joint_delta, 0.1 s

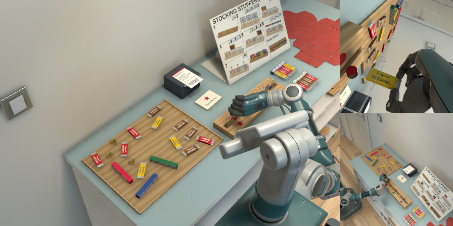R joints -12 41 44 95 106 -77 -140, 456 -464 123, 93 -1 -37, 0 100 -1, 10, tips 17 30 106, 18 64 108, 6 45 65, -10 42 57, -22 41 52. Torso joints 719. Base. Camera -89 419 1149, 48 -49 -73, -72 -69 -2

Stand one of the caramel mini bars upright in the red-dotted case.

R500483491482494500468490t500502499i501496498m500500500r500500500l500500500
